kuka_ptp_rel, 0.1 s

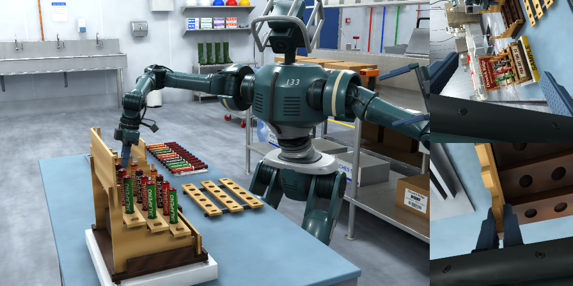R joints 107 62 -113 97 -94 75 -115, 508 -369 103, 19 -10 -98, 49 87 1, 8. L joints 20 71 32 83 -44 110 -152, 345 445 366, 28 -90 -34, 14 39 -91, 110. Torso joints 365. Base. Camera 1508 763 567, -77 -58 -26, -59 80 -2

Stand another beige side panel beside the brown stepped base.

R: PTP_REL {A1 -0.72, A2 -0.16, A3 -0.13, A4 -0.29, A5 -0.34, A6 -0.73, A7 0.07}
R: GRIP(0.0)
L: PTP_REL {A1 0.01, A2 0.01, A3 -0.02, A4 0.05, A5 0.01, A6 -0.04, A7 0.03}
